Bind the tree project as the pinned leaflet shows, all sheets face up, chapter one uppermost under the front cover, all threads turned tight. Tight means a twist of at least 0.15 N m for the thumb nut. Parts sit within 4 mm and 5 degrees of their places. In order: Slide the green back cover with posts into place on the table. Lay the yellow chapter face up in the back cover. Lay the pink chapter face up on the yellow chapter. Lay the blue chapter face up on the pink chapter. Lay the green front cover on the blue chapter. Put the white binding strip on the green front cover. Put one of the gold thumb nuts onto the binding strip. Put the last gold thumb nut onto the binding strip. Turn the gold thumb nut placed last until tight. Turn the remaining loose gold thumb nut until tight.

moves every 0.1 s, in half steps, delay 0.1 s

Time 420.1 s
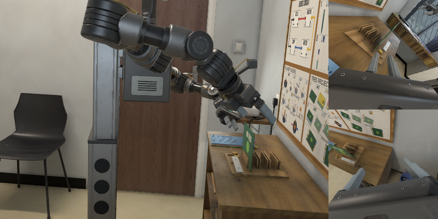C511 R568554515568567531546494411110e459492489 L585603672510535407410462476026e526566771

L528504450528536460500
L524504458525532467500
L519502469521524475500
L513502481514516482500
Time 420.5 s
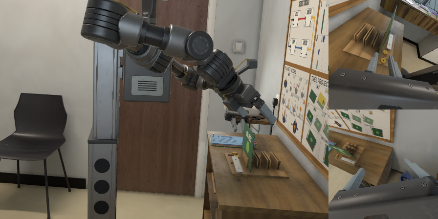C511 R568554515568567531546494411110e459492489 L590604663499551414400491496029e543560762

L507500490509510489500
L504500495
hold
hold
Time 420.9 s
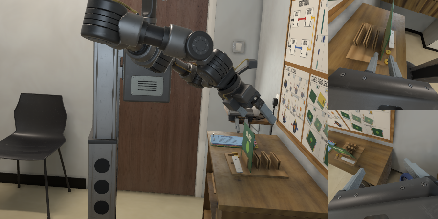C511 R568554515568566531546494411110e459492489 L592604660497558418400500504029e548556758

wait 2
L498512484
L499524468
L498530460
L500526466
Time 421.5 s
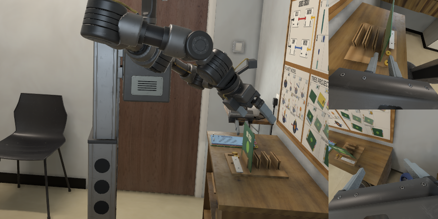C511 R568554515568566531546494411110e459492489 L592606656496557418400500504029e549558755

L497520472
L500512483
L500506490500500500500
L500502497
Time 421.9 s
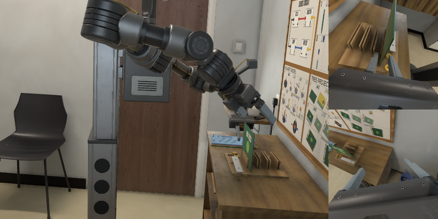C511 R568554515568566531546494411110e459492489 L592610651496557418400500504029e550561751

hold
L500500500500500500472
hold
hold
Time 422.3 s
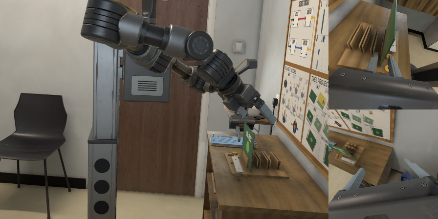C511 R568554515568566531546494411110e459492489 L592611650496558418400500504028e551561750

hold
hold
hold
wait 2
L501480514
